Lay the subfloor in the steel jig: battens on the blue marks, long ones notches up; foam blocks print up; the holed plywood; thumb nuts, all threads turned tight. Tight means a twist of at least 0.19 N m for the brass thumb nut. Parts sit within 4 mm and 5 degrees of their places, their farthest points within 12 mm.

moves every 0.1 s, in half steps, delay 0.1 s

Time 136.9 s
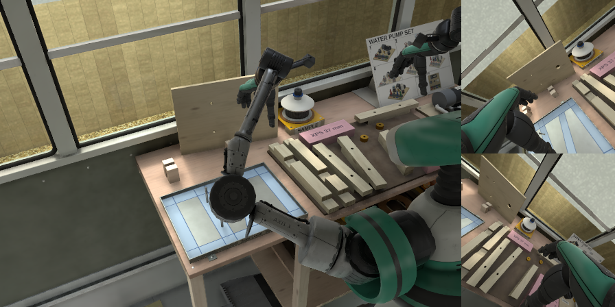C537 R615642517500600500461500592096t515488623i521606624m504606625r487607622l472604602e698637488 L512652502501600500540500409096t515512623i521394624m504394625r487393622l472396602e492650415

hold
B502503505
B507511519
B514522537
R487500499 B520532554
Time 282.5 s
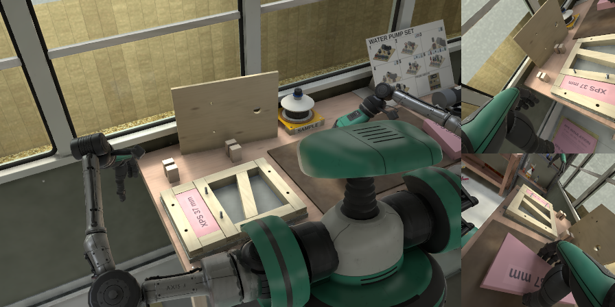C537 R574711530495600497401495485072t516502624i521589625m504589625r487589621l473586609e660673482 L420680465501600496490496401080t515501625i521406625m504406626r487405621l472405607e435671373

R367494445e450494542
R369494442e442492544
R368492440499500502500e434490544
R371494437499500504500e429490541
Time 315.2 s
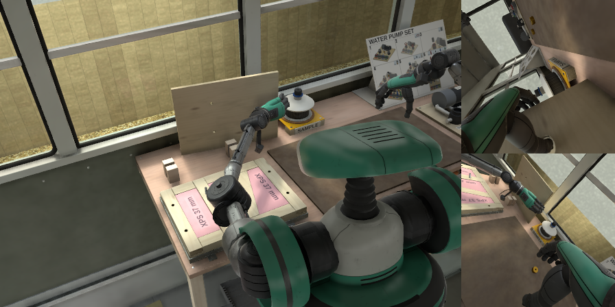C537 R619679539500600500426500567077t515501624i521593625m504593625r488594622l473592608e675671462 L523702590481524595402501481067t515494624i521411626m504412626r488411621l472407608e488691460

Lt500495500i500504500m500505500r500505500l500504501
Lt499500500i500504500m500505500r500505500l500503501
Lt500501500i500504500m500505500r500505500l500507501
Li501504500m499500500r500505500l500507501
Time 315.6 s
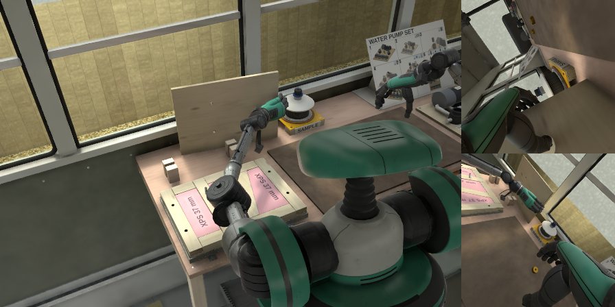C537 R619679539500600500426500567077t515501624i521593625m504593625r488594622l473592608e675671462 L523702590482524595402501481063t515494624i520415626m504416626r488416621l472411609e488691460

Li501504500r500499500
Li500504500l500504500
Lt501481499i500507499m500506499r500502500l500499500
Lt502463494i499516498m501511498r500504500l500501500
Lt504451487i499524496m501514497r500506500l500502500
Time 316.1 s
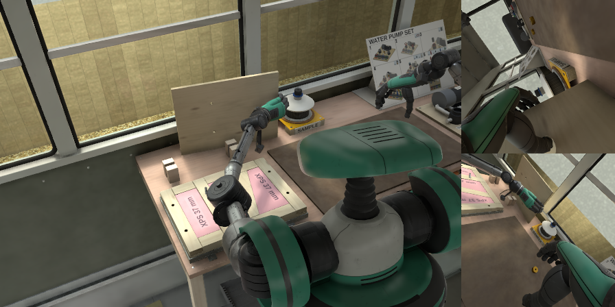C537 R619679539500600500426500567077t515501624i521593625m504593625r488594622l473592608e675671462 L523702590481524595402501481059t515492624i521417625m504417625r488417621l472416609e488691460

Li499525496r500506499
Lt504453486i499528495m500516497r500507499l500505501
hold
hold
hold
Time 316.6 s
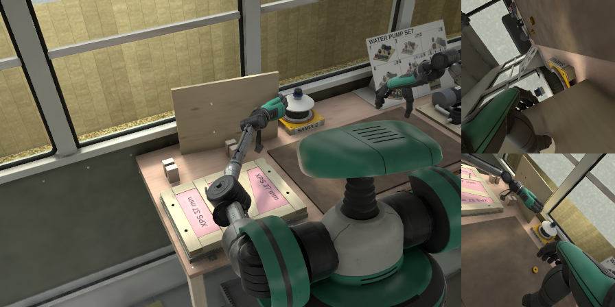C537 R619679539500600500426500567077t515501624i521593625m504593625r488594622l473592608e675671462 L523702590481524595402500481056t515490624i521417625m503419626r487418621l472416609e488690460

hold
hold
L501498498
hold
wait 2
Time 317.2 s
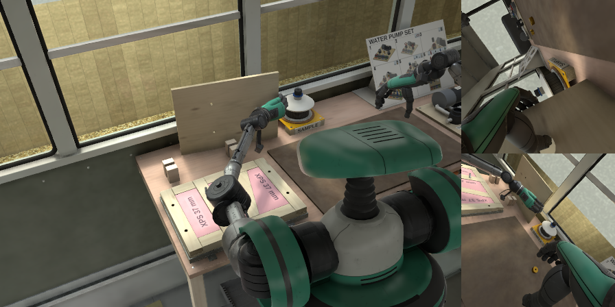C537 R619679539500600500426500567077t515501624i521593625m504593625r488594622l473592608e675671462 L523702590481524595402500481056t515490624i520418625m503419626r487418621l472416609e488690460

L502492499
L501486498
L499474498503500495500
L499464498502500493500
L499454498502500493500
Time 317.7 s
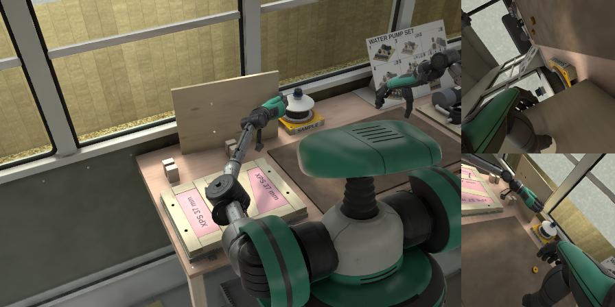C537 R619679539500600500426500567077t515501624i521593625m504593625r488594622l473592608e675671462 L523699590482524595402501481056t516490624i521417625m503420626r487419621l473417610e487689460

L501448498502502493500t501452485m501513496r501506500l500502500
L499444496504500491500
L499440496503500489500
L499430498503500489500t498454486i500530494m501513497r501505499l500503500e494470502
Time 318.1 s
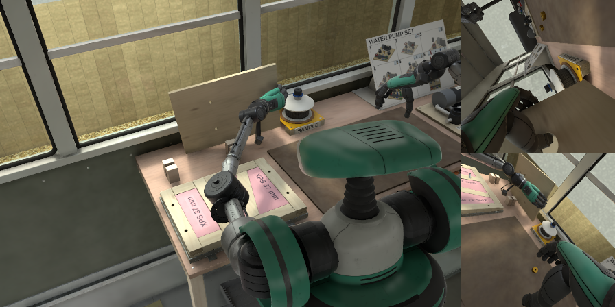C537 R619679539500600500426500567077t515501624i521593625m504593625r488594622l473592608e675671462 L523689590483524596402507481054t519488624i520417625m503420625r488422621l473418609e486686460

L499422498503500489500
L499414496502500487500
L500410494502500485500t493454485r500504500l500502500
L497402488500498485500
